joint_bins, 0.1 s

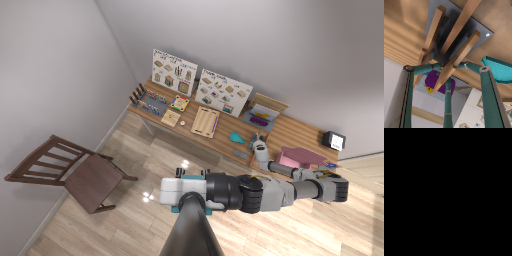R joints 34 82 -100 109 -18 -44 36, 424 -502 57, 59 -25 -77, 39 92 0, 36, tips 0 -25 200, 21 12 200, -21 12 200. Torso joints 536. Base. Camera 28 -9 1235, 36 3 -93, 6 -100 -1

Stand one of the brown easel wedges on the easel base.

128 128 128 128 128 128 128 36 128 138 128 122 124 128 135 124 128 128 128 128 128
